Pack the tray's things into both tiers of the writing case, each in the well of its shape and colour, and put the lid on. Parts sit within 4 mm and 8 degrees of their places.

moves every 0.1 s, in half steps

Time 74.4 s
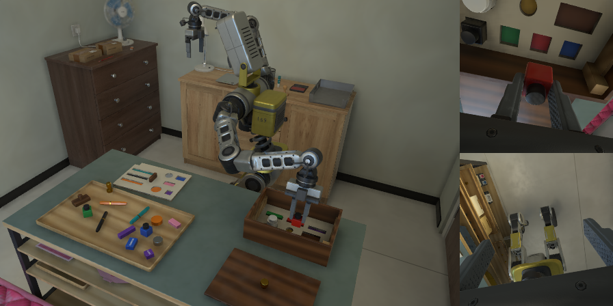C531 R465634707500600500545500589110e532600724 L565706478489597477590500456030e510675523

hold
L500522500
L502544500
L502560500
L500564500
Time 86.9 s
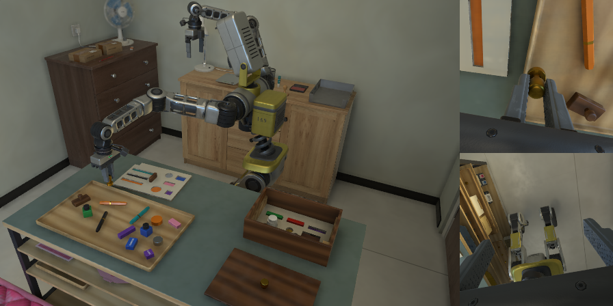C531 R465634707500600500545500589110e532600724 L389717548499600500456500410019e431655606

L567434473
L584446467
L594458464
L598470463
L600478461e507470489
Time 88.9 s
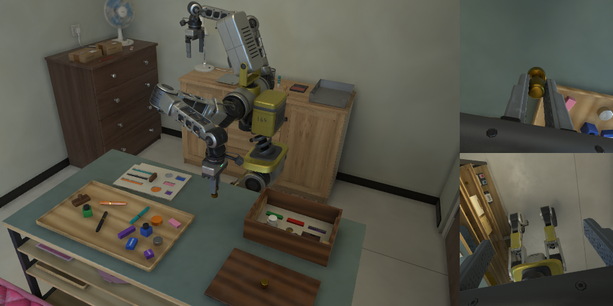C531 R465634707500600500545500589110e532600724 L498702511499600500457500410019e445634562

L607500470
L605502468
L605504468
L605506470
L603508473
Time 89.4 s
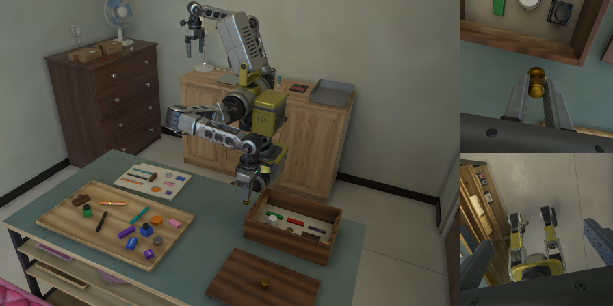C531 R465634707500600500545500589110e532600724 L526703503499600500456500410019e461644539

L594510476
L580512480
L574516480
L584524477e599616469
L596532478e604570479
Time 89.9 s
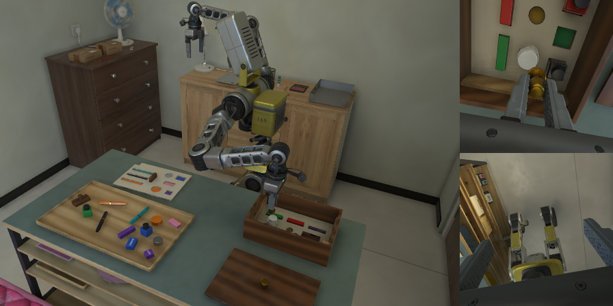C531 R465634707500600500545500589110e532600724 L549709497500600501456501410019e483675525

L596542480e591532486
L580554482e569510491
L549556486
L523548493
L508530497
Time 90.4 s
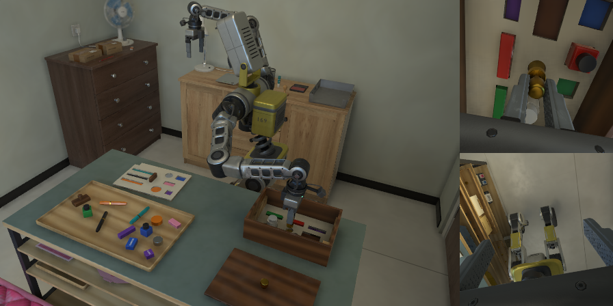C531 R465634707500600500545500589110e532600724 L563721494499600500456500410019e499680523

hold
hold
hold
L498506500
L500514500
L500518500
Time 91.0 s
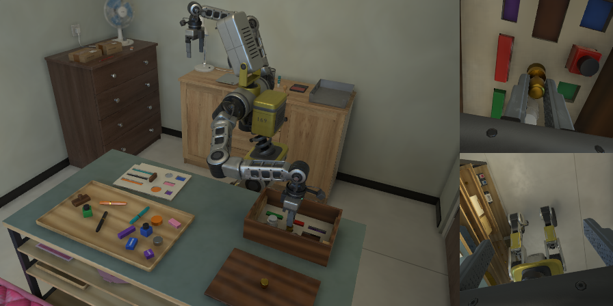C531 R465634707500600500545500589110e532600724 L564724494500600500456500410019e499681524

L500518500
L500516500
L500516500
hold
hold
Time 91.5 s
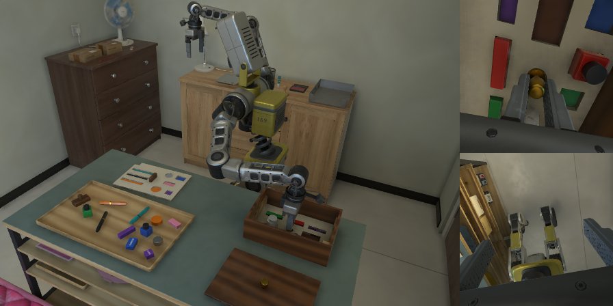C531 R465634707500600500545500589110e532600724 L564728494500600500456500410019e499682524

L500502500500500500510
L500502500500500500509
hold
hold
hold
hold
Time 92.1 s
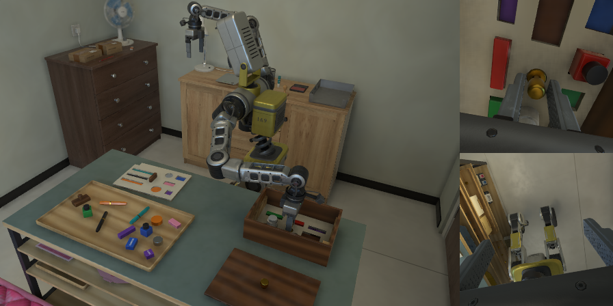C531 R465634707500600500545500589110e532600724 L564728494500600500456500410028e499682524

L500486500
L498472500
L490456501
L478448499
L449444498
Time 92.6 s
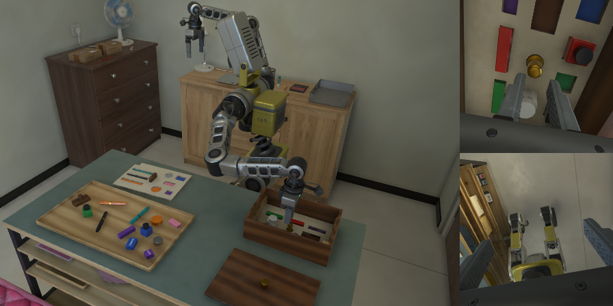C531 R465634707500600500545500589110e532600724 L561719494500600500456500410028e497679523

L421450498500502500500
L405460496500502498500
L399472497500502498505
L395480497500502498500
L395486497499504496508
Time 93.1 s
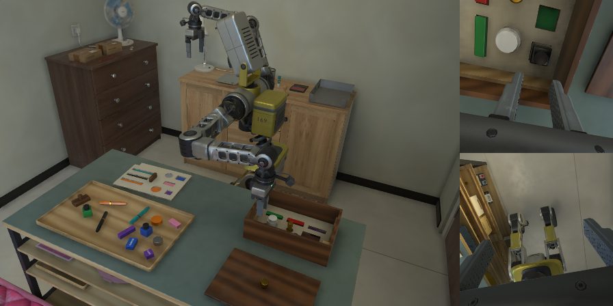C531 R465634707500600500545500589110e532600724 L534709493502600499455500411036e473664528

L395490495498504496500
L393494496498504496503e429420562
L393496496498504496500
L395498495498504496504
L395500495499502496500
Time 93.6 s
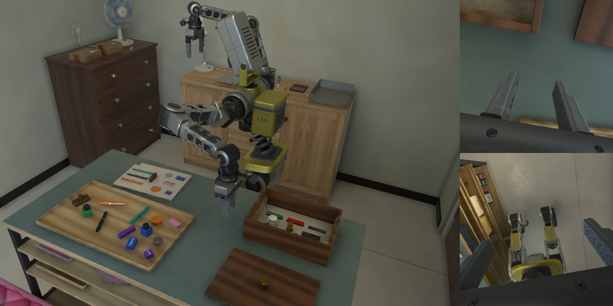C531 R465634707500600500545500589110e532600724 L505708491506600496452500413043e455645544

L393500496499504496503
L393500496498504496500
L395500495498504496500
L395502497498504496500
L393504496498504496500
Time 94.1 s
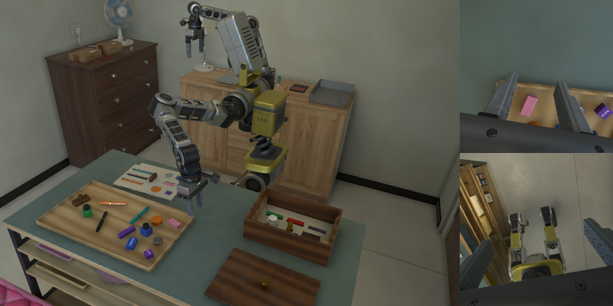C531 R465634707500600500545500589110e532600724 L476708490510599494448500414046e445642558

L395506495
L395510495498502498500
L395514497498504498500
L395516497
L399524497
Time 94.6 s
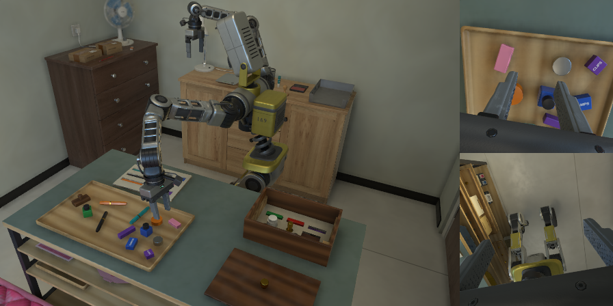C531 R465634707500600500545500589110e532600724 L448712489512599493446500416046e439646564

L409532498500500500500
L435536498
L464536499
L486524498
hold
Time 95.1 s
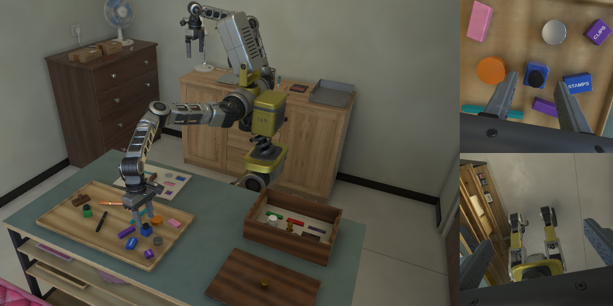C531 R465634707500600500545500589110e532600724 L436720488512599493447500415046e439652563

hold
hold
hold
L500514500
L498530500
L500538500500502500500
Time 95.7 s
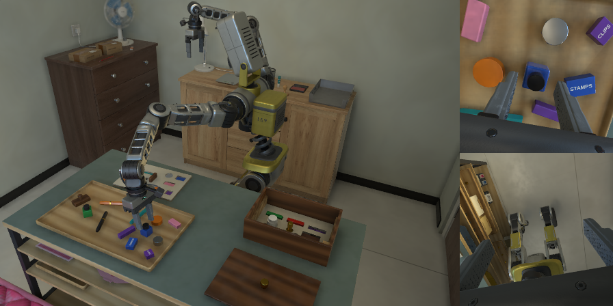C531 R465634707500600500545500589110e532600724 L435723488512599493446500416046e439653562

L500538500
L500530500
L500522500
hold
hold
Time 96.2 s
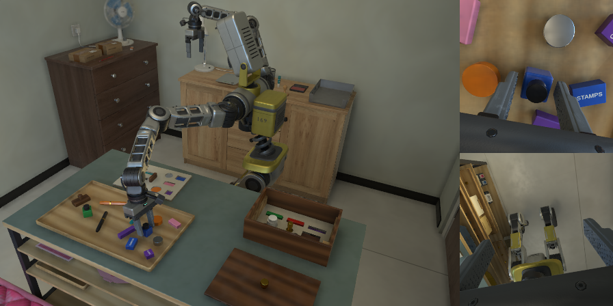C531 R465634707500600500545500589110e532600724 L436730488512599493446500416046e439656561

hold
L500500500500500500475
hold
hold
hold
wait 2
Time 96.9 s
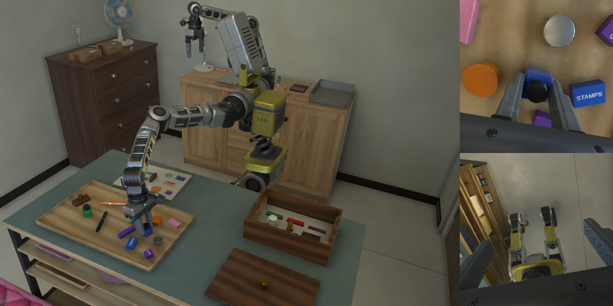C531 R465634707500600500545500589110e532600724 L436730488512599492446500416030e439656561

L500486500
L500472500
L506454501
L518440498
L544434494
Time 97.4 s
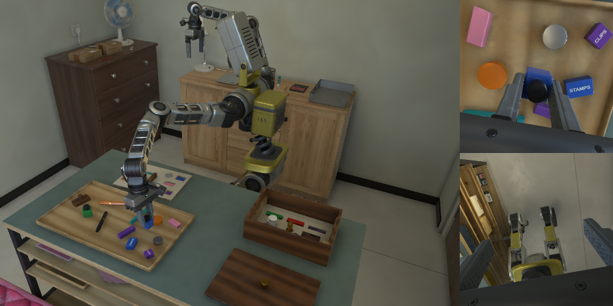C531 R465634707500600500545500589110e532600724 L437721488512599492446500416030e439652563

L569434491500504500500
L589446489500512500500
L597460488500520500500
L597472488500528498500
L591480488500534498500
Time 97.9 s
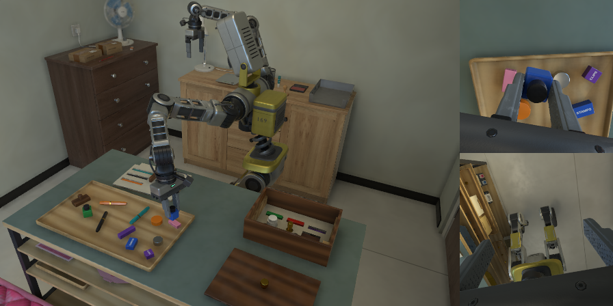C531 R465634707500600500545500589110e532600724 L460708486510599491435500424030e442643561

L587486489500538500500
L585490489500538500500
L583492487500538498500
L581494488500536498500
L581496490500536500500
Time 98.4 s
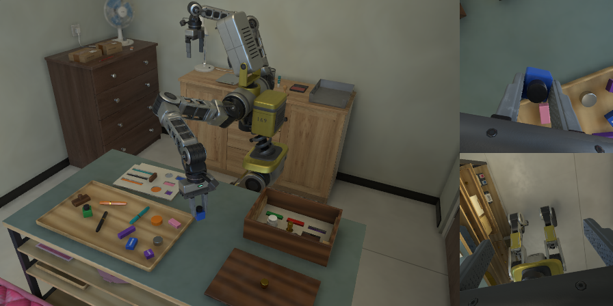C531 R465634707500600500545500589110e532600724 L485705482506599488411500454030e449639554

L583498489500538500500
L583498489500538500500
L581498490500538500500
L581500490500538500500
L581500490498538498500
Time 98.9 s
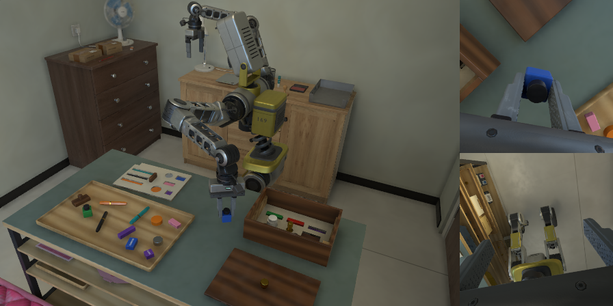C531 R465634707500600500545500589110e532600724 L505704480502599487401499484030e459640543

L583500489498536498500
L583500489500536500500e544556450
L579500490500536500500e547590446
L575500490500536500500e558628448
L575500488500534498500e582644451
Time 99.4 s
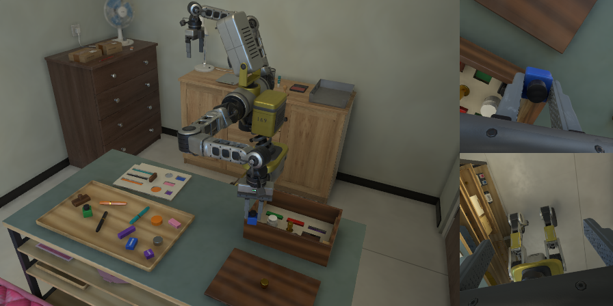C531 R465634707500600500545500589110e532600724 L527704478497599486401500517030e472660529

L577504490500534500500
L593496490498532500500e617570473
L603498489498528500500e617526481
L609498486498518500500e611496488
L609502488498508500500e610486494
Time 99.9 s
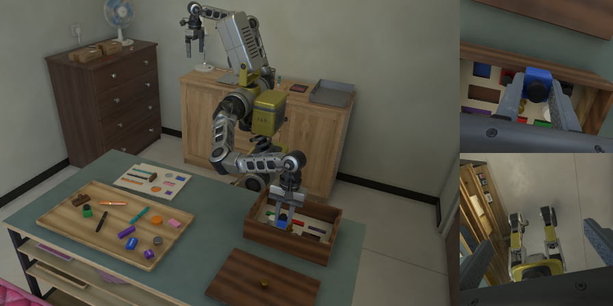C531 R465634707500600500545500589110e532600724 L555705475493599488410499543030e502676523

L607508486
L605522487
L587548489
L559574490
L531580492500500498500
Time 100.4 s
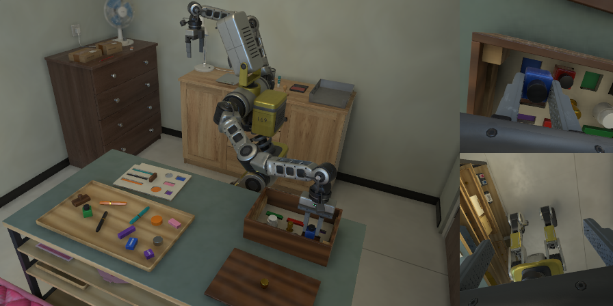C531 R465634707500600500545500589110e532600724 L577716472493599488410499544030e527675526

L512568496
L502542500
L498518500
hold
hold
L500502500
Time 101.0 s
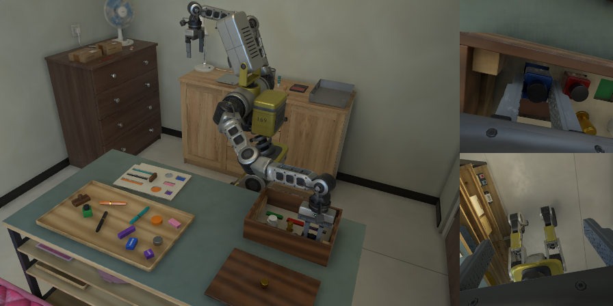C531 R465634707500600500545500589110e532600724 L577724472494599488410500544030e528679527

L500508498
L500514498
L500518500
L500518500
L500516500
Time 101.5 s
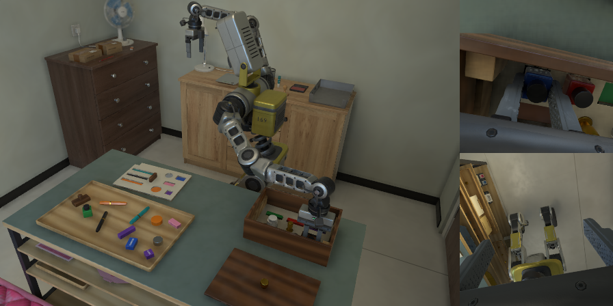C531 R465634707500600500545500589110e532600724 L577727472494599488410500544030e528680527

L500514500
L500510500
hold
hold
L500500500500500502510
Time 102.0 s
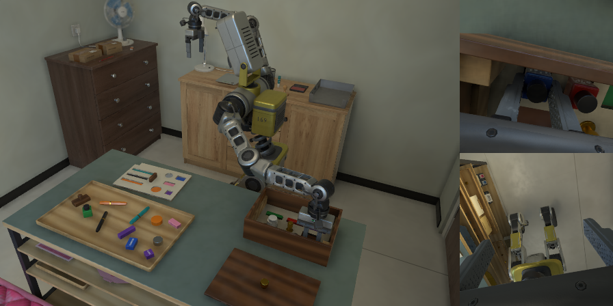C531 R465634707500600500545500589110e532600724 L577729472494599488410500544030e528681527

hold
L500500500500500500500
hold
hold
hold
L500486500
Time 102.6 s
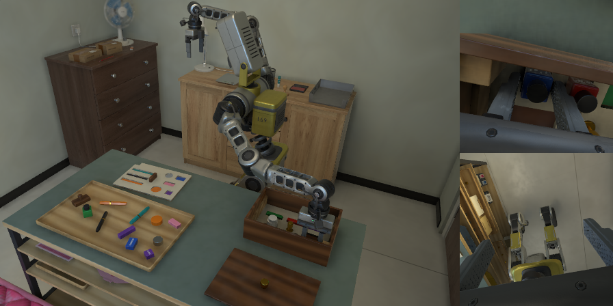C531 R465634707500600500545500589110e532600724 L577729472493599488410500544040e528680528

L498470500
L488452502
L476442503
L446438505e442498485
L418444508
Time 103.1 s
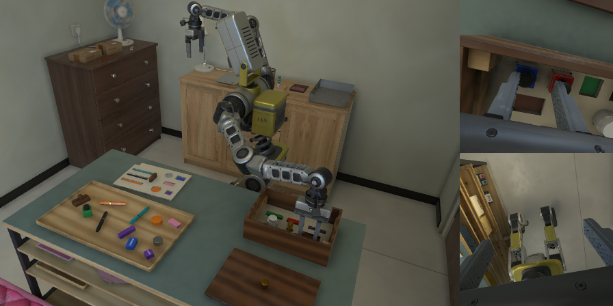C531 R465634707500600500545500589110e532600724 L572717472494599487410500544040e521678525

L398458509502504500500
L391470512502504500497
L389480512504506499500
L387488513504508499500
L387492513504508499500
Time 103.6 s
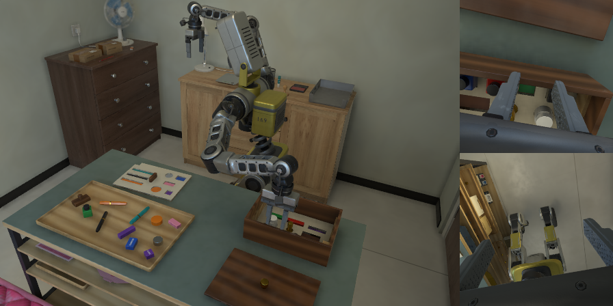C531 R465634707500600500545500589110e532600724 L543709475494599489412500548040e491675523

L389494512504508498500
L389496514506508497500
L389498514506508497497
L389498512504508498500
L389498512504508498500
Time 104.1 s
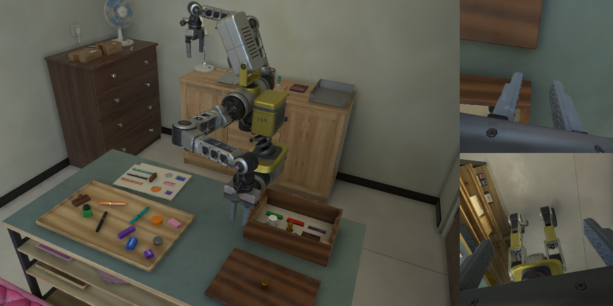C531 R465634707500600500545500589110e532600724 L513708478495600493416500554034e465654534

L387500513504508498500
L387500513504508498500
L389500512504508498500
L389500512504508498497
L389500512504508499500
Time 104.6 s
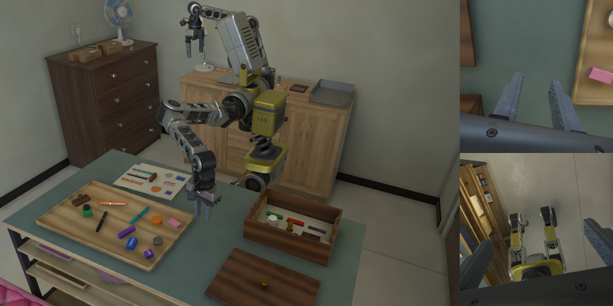C531 R465634707500600500545500589110e532600724 L482708481497600496420500560031e452642548

L389500512504508499500
L391502512502508498500
L389504512502508498500
L389506512504508498500
L389508512504506499500
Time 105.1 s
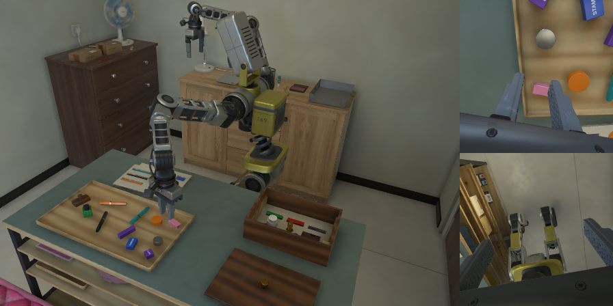C531 R465634707500600500545500589110e532600724 L452709485499600499425500566031e446642556

L390512510502504500500
L391516512500504500500
L395526512
L405532510
L432538507
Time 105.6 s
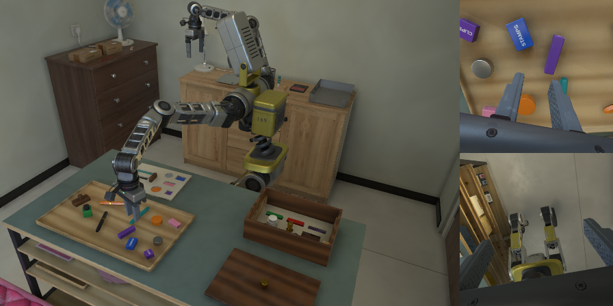C531 R465634707500600500545500589110e532600724 L424715487500600500427500568031e443649556

L460540503
L482526500
hold
hold
hold
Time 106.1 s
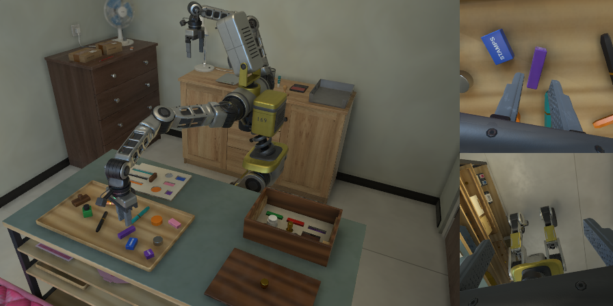C531 R465634707500600500545500589110e532600724 L418720488500600500427500568031e443653555

L500516500
L500532500500498500500
L502542500
L502540500
L502532500502500500500
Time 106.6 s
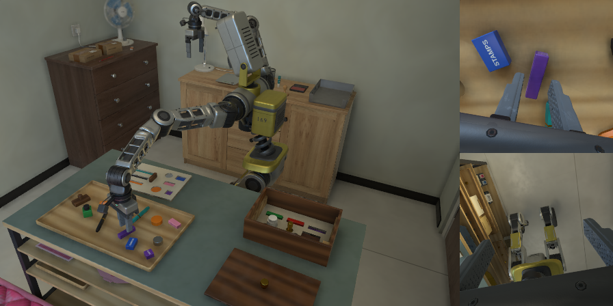C531 R465634707500600500545500589110e532600724 L418727488500600500426500567031e443657554

L500522500
L500512500500500500500
hold
hold
hold
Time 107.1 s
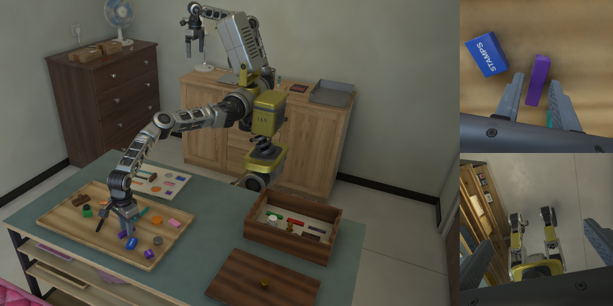C531 R465634707500600500545500589110e532600724 L418731488500600500426500567031e443659553

L500500500500500500469
hold
hold
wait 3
L500486500
L500472500
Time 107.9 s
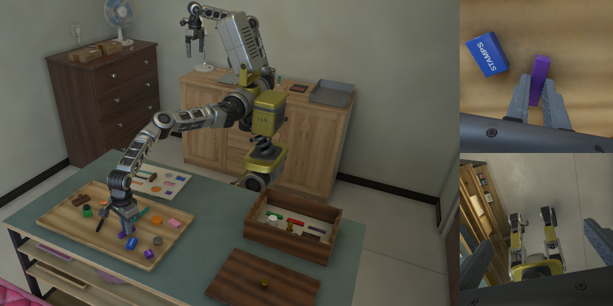C531 R465634707500600500545500589110e532600724 L418730488500600500426500567016e443658553

L506454501
L518440502
L544434500
L573436501500496500500
L591446502500488500500
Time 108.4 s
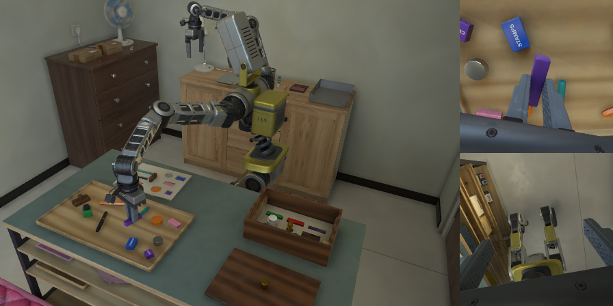C531 R465634707500600500545500589110e532600724 L428715488499600500425499566016e443648558

L599458503500480498500
L599472503502472498500
L593482504502468500500
L587488503500464500500
L581490502500462498500
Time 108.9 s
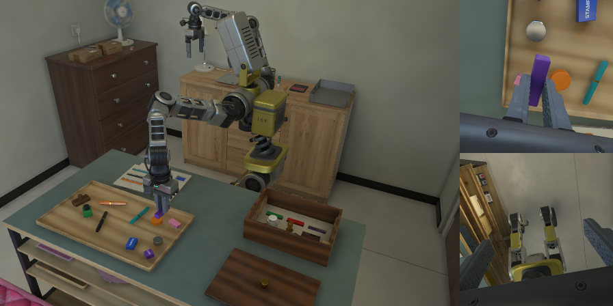C531 R465634707500600500545500589110e532600724 L453707489499600500411499545016e444640560

L577492502500462498500
L577496502500464498500
L577496502500464500500
L577496502502464500500
L579498502502462500500
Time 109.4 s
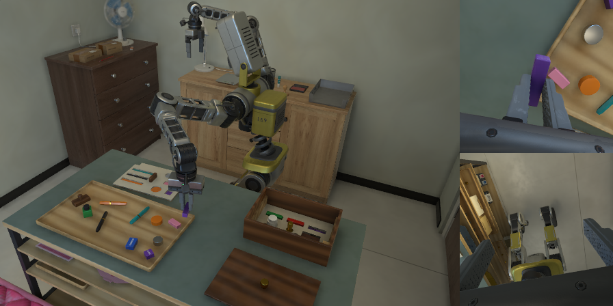C531 R465634707500600500545500589110e532600724 L474706490499600500401499512016e446640556

L579500502500462498500
L577500502500464498500
L577500502500464500500
L577500502500464500500
L577500502500464500500e522526465
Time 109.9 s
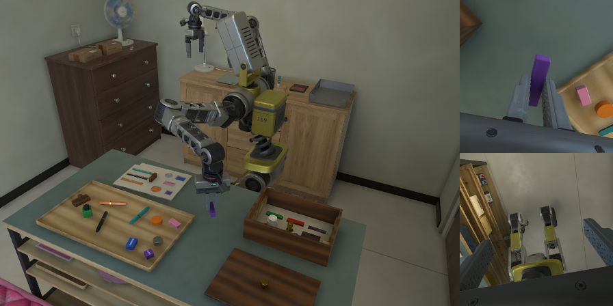C531 R465634707500600500545500589110e532600724 L493706491499600500402499480016e452643548

L577500502500464498500
L577500500500462498500
L577500502500462500500
L577500502500464500500
L577500502500464500500
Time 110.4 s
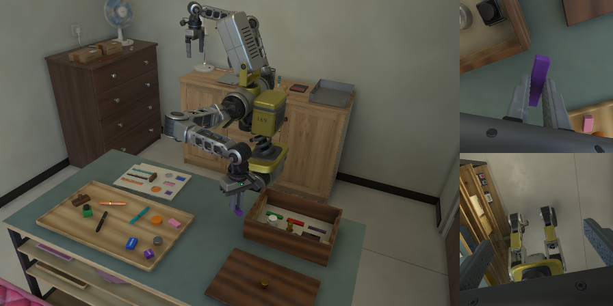C531 R465634707500600500545500589110e532600724 L516706492500600500416500445016e460651538

L577500502500464500500
L579502502500464500500
L579502502500462500500
L583502501500462498500
L591504502500464498500
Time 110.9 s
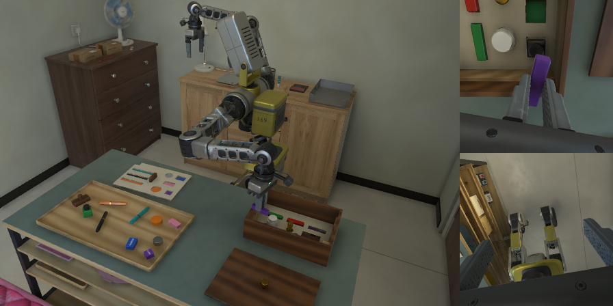C531 R465634707500600500545500589110e532600724 L537706492500600500440500420016e476665527

L601506503498470500500
L607510504498476500500
L609514504500486500500e601526487
L607518504500494500500e600504491
L607522502
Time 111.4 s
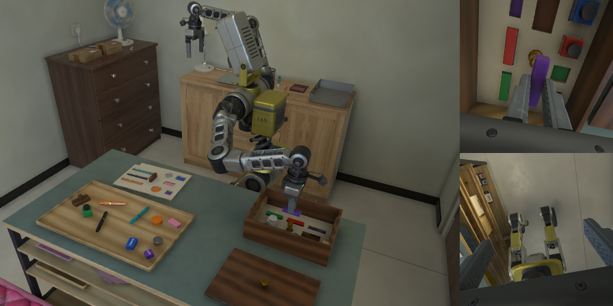C531 R465634707500600500545500589110e532600724 L563708494500600500456500410016e503675522

L603532503
L593548502
L581558502
L553560501
L524552499
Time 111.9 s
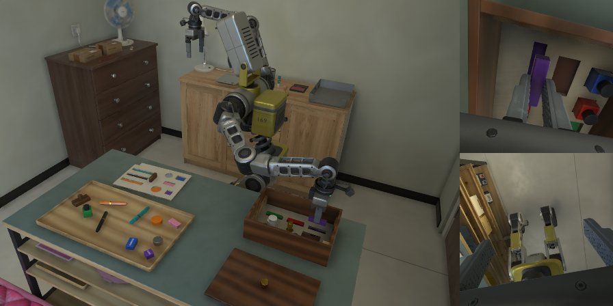C531 R465634707500600500545500589110e532600724 L588721495499600500456500410016e525679526

L506532499
hold
hold
hold
L498508500
